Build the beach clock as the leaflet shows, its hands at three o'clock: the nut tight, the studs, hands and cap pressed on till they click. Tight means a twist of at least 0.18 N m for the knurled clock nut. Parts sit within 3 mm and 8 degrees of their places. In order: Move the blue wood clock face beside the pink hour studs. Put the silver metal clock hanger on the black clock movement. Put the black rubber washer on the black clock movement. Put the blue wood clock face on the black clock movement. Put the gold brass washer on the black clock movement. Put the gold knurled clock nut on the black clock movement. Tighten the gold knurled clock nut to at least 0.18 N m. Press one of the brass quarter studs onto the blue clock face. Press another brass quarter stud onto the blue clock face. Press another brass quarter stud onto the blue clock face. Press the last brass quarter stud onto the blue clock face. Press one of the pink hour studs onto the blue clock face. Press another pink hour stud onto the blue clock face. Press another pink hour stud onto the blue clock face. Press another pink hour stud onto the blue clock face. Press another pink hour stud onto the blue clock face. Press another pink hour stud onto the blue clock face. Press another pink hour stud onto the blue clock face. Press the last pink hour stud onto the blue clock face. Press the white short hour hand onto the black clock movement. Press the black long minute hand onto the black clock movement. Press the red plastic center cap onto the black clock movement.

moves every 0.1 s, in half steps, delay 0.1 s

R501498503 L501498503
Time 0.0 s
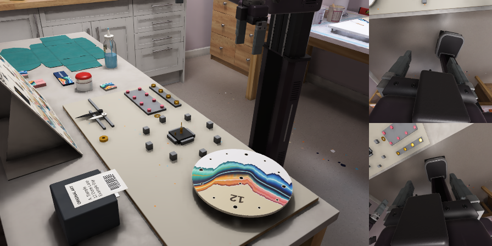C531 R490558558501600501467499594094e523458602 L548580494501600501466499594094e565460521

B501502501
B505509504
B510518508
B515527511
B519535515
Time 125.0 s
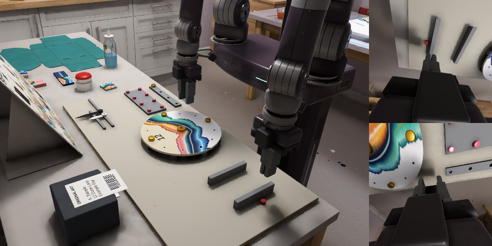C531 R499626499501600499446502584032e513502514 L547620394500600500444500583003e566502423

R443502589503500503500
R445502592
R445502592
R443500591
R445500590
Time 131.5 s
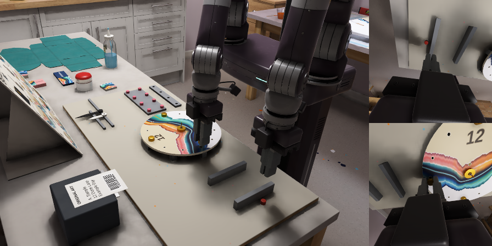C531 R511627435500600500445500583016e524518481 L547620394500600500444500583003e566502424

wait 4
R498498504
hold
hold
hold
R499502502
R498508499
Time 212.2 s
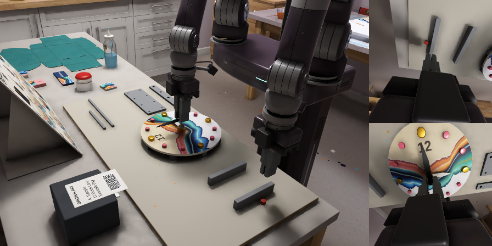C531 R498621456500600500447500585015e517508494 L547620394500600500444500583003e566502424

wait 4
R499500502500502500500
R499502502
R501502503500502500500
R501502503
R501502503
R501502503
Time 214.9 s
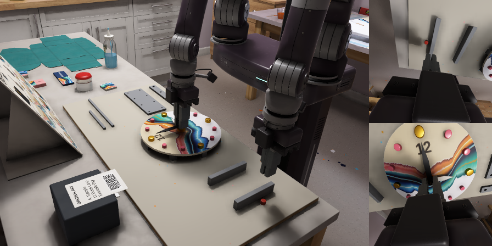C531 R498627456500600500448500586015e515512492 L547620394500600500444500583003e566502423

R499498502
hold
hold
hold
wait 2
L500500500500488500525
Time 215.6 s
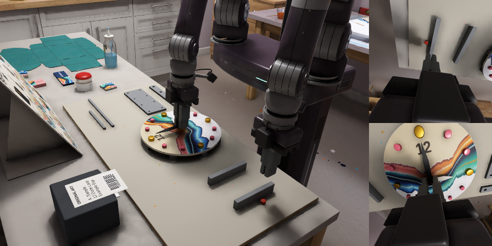C531 R498627456500600500448500585015e515512492 L547620394500600500444500583003e566502423

R501498503498500499515 L501500498500474500500
L500502496500452500500
R501496503 L499506491500434500500
R501484503 L500506489499424502500
R498468504 L500506489499420502500
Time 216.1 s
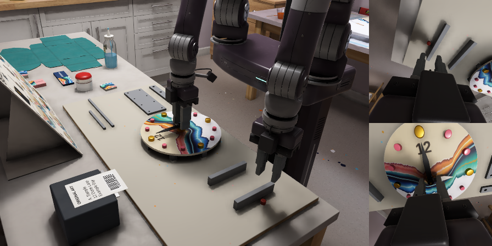C531 R498626456500600500448500585030e516511493 L547622392500600500415500552028e566503422

R492452508 L500506489500418500500
R484442513500500500540 L499506491500418500500
R461452525 L499508491499420502500
R440470536 L499508491499424502500
R423482544502498501500 L499506493500434500500
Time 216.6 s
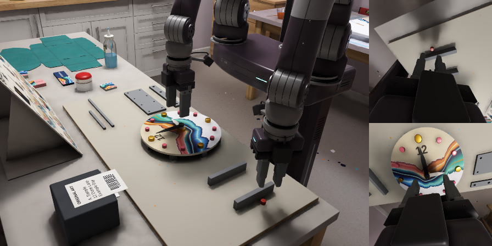C531 R491614460500600499448501585070e514504500 L547624388500600500403500477028e565506419

R415488549 L500506496500448500500
R411490552 L499508497499466502500
R412490555 L501512498499482502500
R412488555501498503500 L501516498
R411488554 L500516500
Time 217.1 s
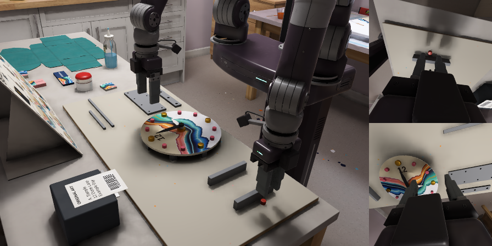C531 R468611473501600499447501585070e502504508 L546627387500600500417500444028e564509416

R411490552 L501510503500500500500
R414490551501498503500 L501504503
R424492547
R438492539
R457494525
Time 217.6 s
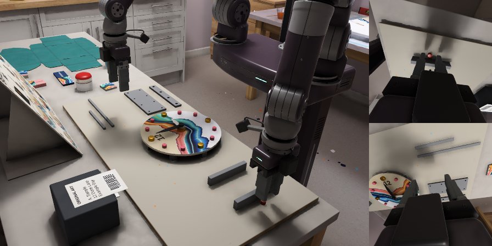C531 R445608485501600499446501584070e492508514 L546630387500600500417500444028e563510415

R474496515
R490498509
R498498504
hold
hold
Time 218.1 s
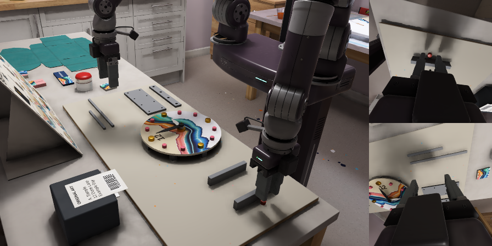C531 R440608488500600500446500584070e490509515 L546630387500600500417500444028e563510415

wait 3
R502500501
hold
R502498501
hold
hold
L501506503
L503518503
L502530501
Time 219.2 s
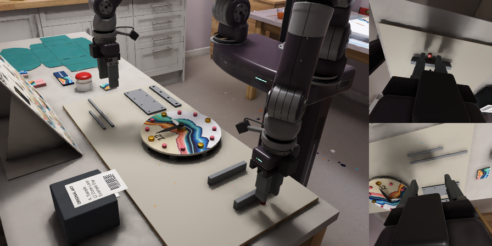C531 R440608488500600500446500584070e490509515 L546633387500600500417500444028e563512414

L502534501
L501524503
hold
hold
L502498501
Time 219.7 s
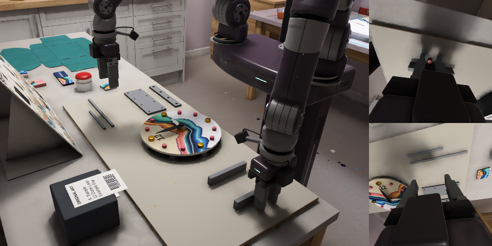C531 R440608488500600500446500584070e490509515 L546637387500600500417500444028e561515412

L502498501500500500479
hold
hold
hold
L501496503
L501484503
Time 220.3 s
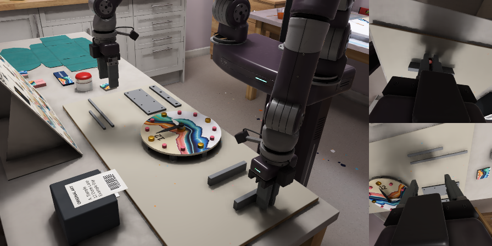C531 R440608488500600500446500584070e490509515 L547637387500600500417500444012e562515412

L499470502
L495460511500504500500
L488458523500508500500
L471468544500516500500
L454480563500526500500
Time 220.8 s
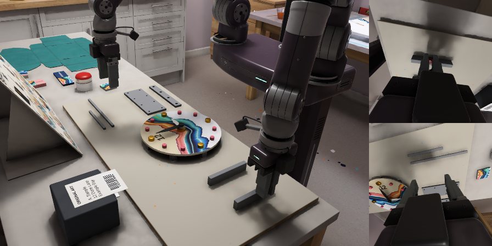C531 R441608488500600500446500584070e490509515 L544628390500600499415499448012e562508419

L446486577500530500500
L441488584502532501500
L441488586502534501500
L442488587502534501500
L442488587502534501500
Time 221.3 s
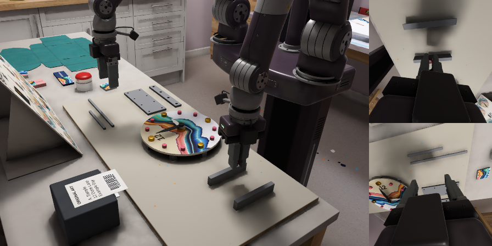C531 R440608488500600500446500584070e490509515 L528625412500600498403500475012e552504434

L441488584504534502500
L441486584504534502500
L441486586502534501500
L441486586502534501500
L441488584502534501500
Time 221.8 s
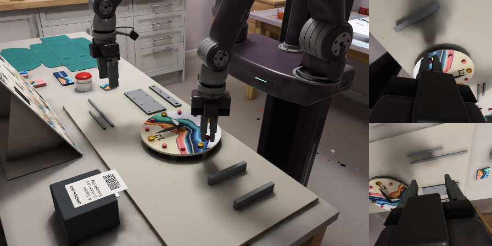C531 R440608488500600500446500584070e490509515 L510621437500600499401501511012e545504448

L445488579502532501500
L450490573504530502500
L461494557504524502500
L473498539502516501500
L487508521
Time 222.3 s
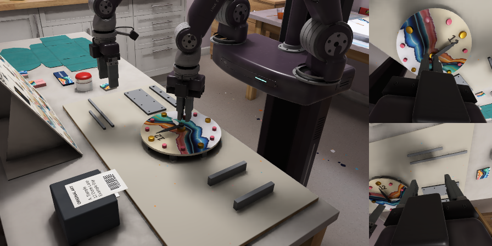C531 R440608488500600500446500584070e490509515 L499619453500600499406500533012e540506458

L497514507
L500510500
hold
L502500501
hold
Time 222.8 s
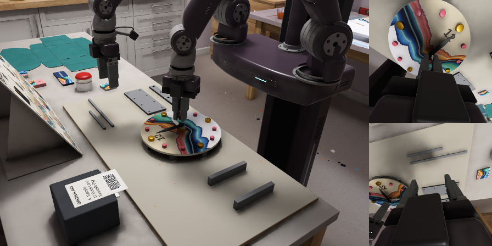C531 R440608488500600500446500584070e490509515 L497622455500600500406500535012e538507458

hold
hold
hold
L503498499
L503498497
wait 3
L505500498500502500500
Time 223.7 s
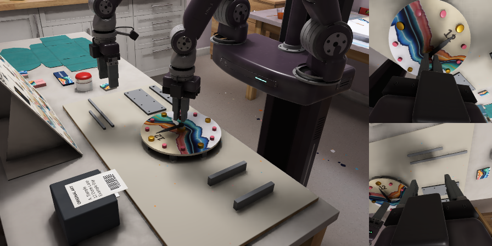C531 R440608488500600500446500584070e490509515 L497622454500600500406500535012e538507458

L506502496
L504502495
L503502499
L502502501
L502502501
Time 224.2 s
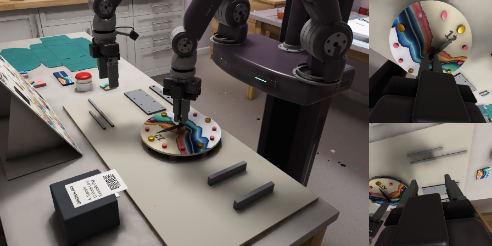C531 R440608488500600500446500584070e490509515 L498622454500600500407500536012e538508458

hold
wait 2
L502500501
L502502501
L502504501
L502504501
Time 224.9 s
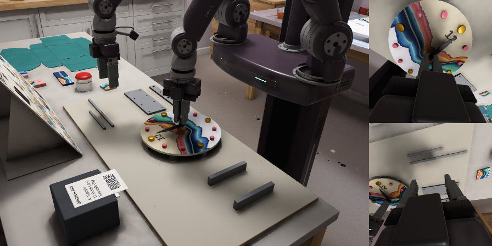C531 R440608488500600500446500584070e490509515 L498623454500600500407500536012e538508458

L502506501
L502506501
L503506499
L503508499
L503508499
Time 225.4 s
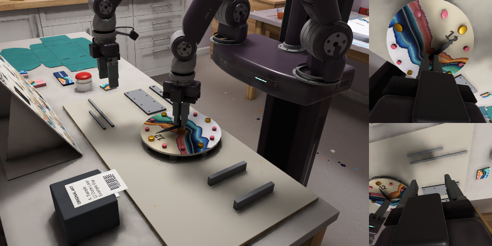C531 R440608488500600500446500584070e490509515 L498625454500600500407500536012e537509458

hold
L502498501
hold
hold
hold
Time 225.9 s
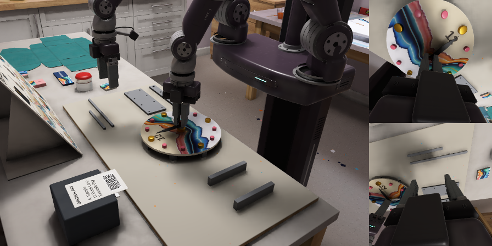C531 R440608488500600500446500584070e490509515 L498625454500600500407500536012e537509458

hold
hold
hold
L503498499500500500515
hold
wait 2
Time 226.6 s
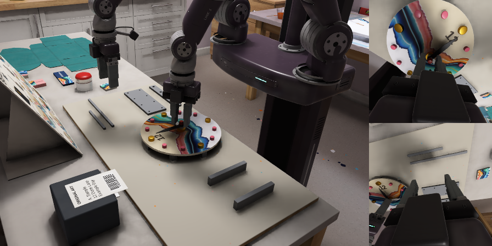C531 R440608488500600500446500584070e490509515 L498625454500600500407500536027e537509458

L502496501
L502484501
L503466499
L508450492
L517442481500500500540
L532454459500500500540
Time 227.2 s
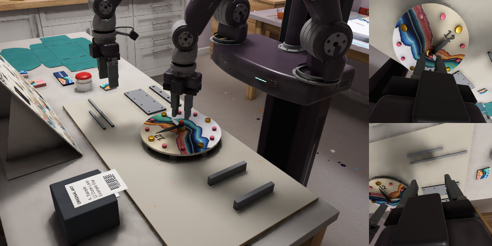C531 R440608488500600500446500584070e490509515 L499615452500600500407500536035e543503457

L545472439500500500535
L555486425
L561490417
L562490413
L565490412
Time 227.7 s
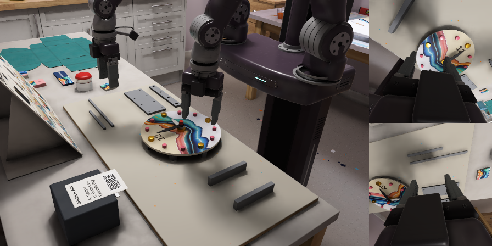C531 R440608488500600500446500584070e490509515 L513610432499600501407499536070e554497447

L564492414
L561492415
L555492425
L546492437
L534494456496500498500
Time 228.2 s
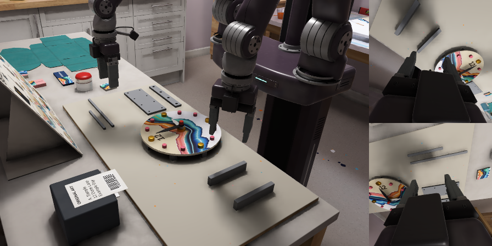C531 R440608488500600500446500584070e490509515 L528608410499600501407499536070e562496438

L522498474
L509498489
L503498497
hold
hold
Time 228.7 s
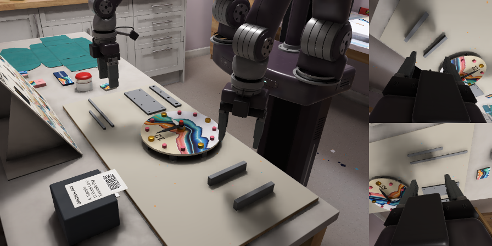C531 R440608488500600500446500584070e490509515 L531608407500600500407500536070e563495437

hold
hold
hold
hold
hold
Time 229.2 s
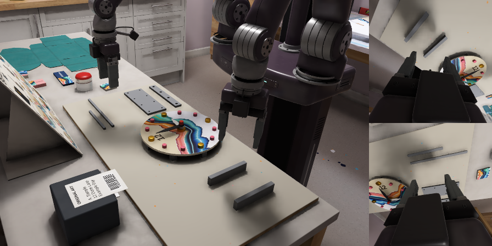C531 R440608488500600500446500584070e490509515 L531608407500600500407500536070e563495437

hold
hold
hold
hold
hold
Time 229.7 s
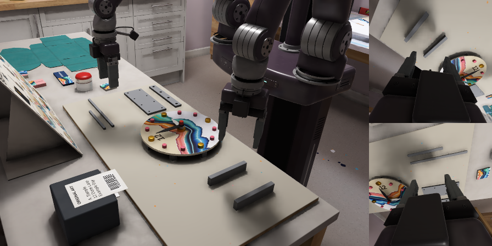C531 R440608488500600500446500584070e490509515 L531608407500600500407500536070e563496437

done
